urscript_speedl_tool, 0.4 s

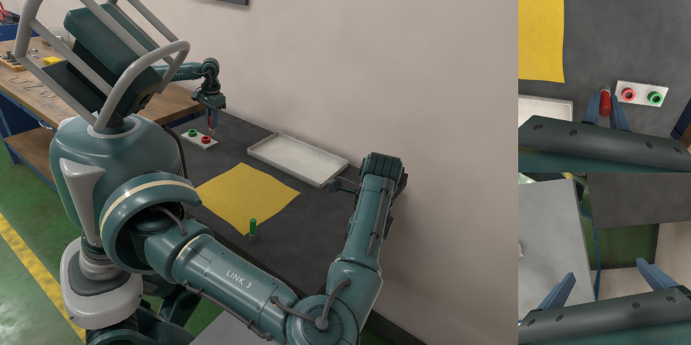R 230 531 482, 0 100 -1, 53 1 85, 110. L -153 573 1149, -1 100 -1, -71 1 70, 17. Base. Camera 710, 3 57 82, 100 -4 0

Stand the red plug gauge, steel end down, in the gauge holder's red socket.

speedl(in_tool([0.000, 0.000, 0.000, 0.00, 0.00, 0.00]), a=5) # right
rq_move(0) # right
speedl(in_tool([-0.052, 0.142, 0.023, 0.01, -0.01, -0.10]), a=5) # left
rq_move(255) # left
set_base([0.000, 0.000, 0.000])
